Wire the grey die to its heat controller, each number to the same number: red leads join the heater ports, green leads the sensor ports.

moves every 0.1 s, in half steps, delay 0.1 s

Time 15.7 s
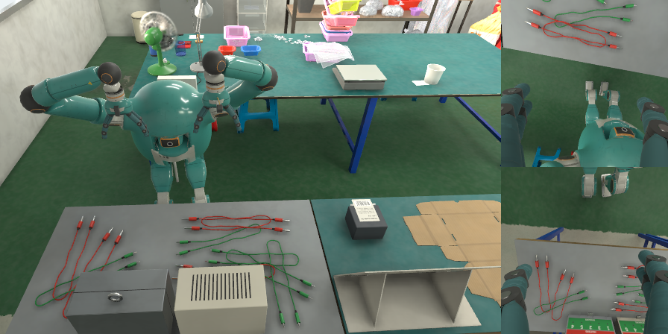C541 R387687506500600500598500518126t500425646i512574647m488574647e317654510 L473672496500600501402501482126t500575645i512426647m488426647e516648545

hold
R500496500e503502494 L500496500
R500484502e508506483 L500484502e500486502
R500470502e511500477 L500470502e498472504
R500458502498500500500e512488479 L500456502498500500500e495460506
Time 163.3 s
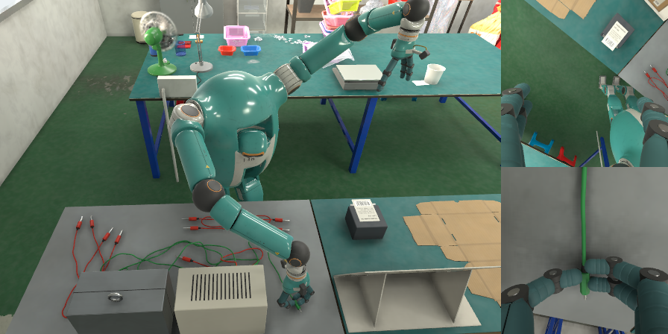C541 R537764384506599489589500546003t500489629i512508629m488510630e471676418 L624636516500600501420500439126t500575645i512426647m488426647e603612579

R500478500
R500490500
hold
Rt500524480m500477485
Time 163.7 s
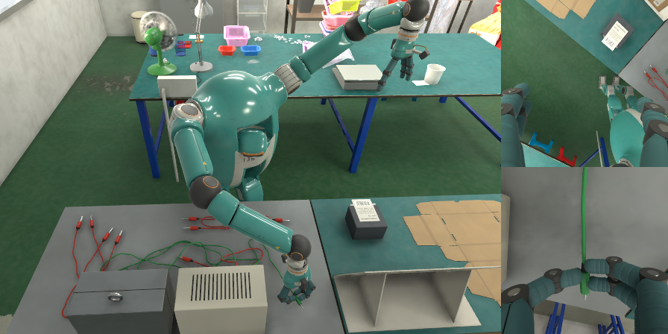C541 R537758384506599489589500546002t500490629i512508629m488510631e470672418 L624636516500600501420500439126t500575645i512426647m488426647e603612579

hold
R500500502
R496500510
R489498521500502500500
R474492547500506500500
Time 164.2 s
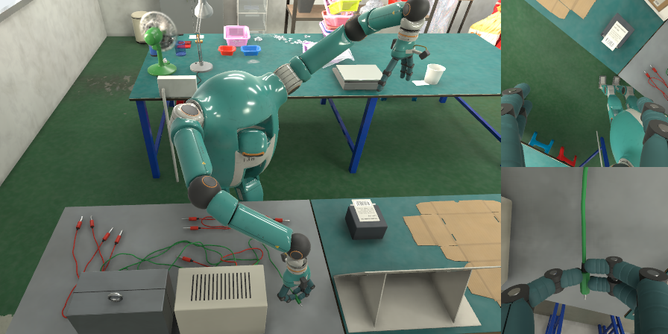C541 R536758385506599489589500546002t500490629i512508629m488510631e469672417 L624636516500600501420500439126t500575645i512426647m488426647e603612579

R456486576502510502500e447462485
R445484595502512502500
R441482605502512502500
R439480609502512500500
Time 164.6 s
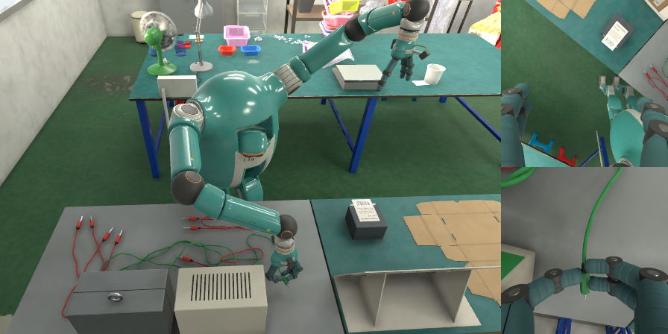C541 R526754403504599489592500539002t500490629i512508629m488510631e459665415 L624636516500600501420500439126t500575645i512426647m488426647e603613579

R439482611502512500500e456472498
R439484611502512502500e466476500
R439482609504512502500e472484501
R437480599504512502500e470488501
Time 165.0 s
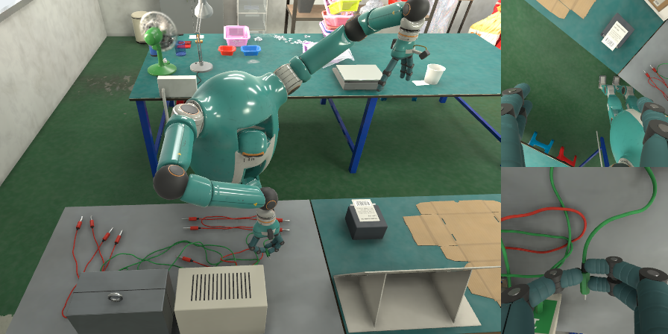C541 R515750424504599489595500531002t500490629i512508629m488510631e448659414 L624636516500600501421500439126t500575645i512426647m488426647e603613579

R430482581502512502500e464488502
R418478540502510500500
R402476499504508500500
R391476471502508502500
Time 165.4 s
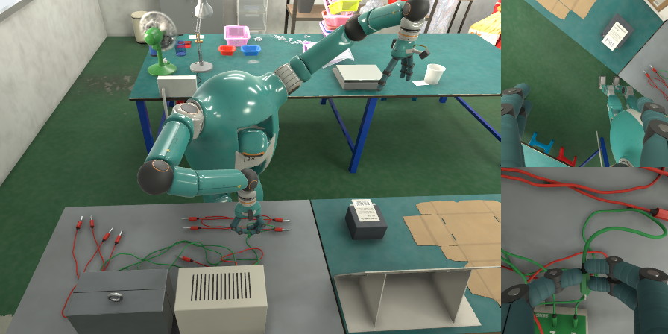C541 R497745440503599490597500523002t500490629i512508629m488510631e438656415 L624636517500600501420500439126t500575645i512426647m488426647e603612579

R388474454502506502500
R388474449502506500500
R388472449502506500500
R386472448500506502500
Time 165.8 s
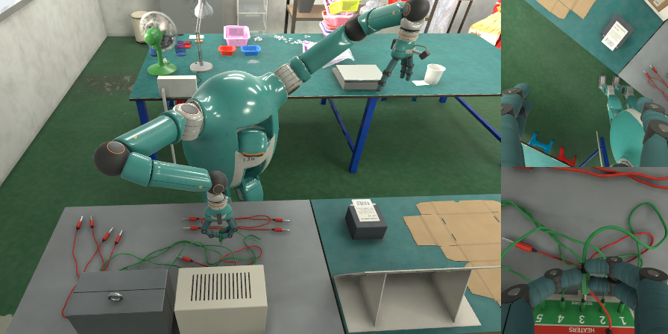C541 R472739430502600491598500518002t500490629i512508629m488510631e409649425 L624636516500600501420500439126t500575645i512426647m488426647e603612579

R386472448500506502500
R386474448500506500500
R390480451500506500500
R396502453500506502500e455494566
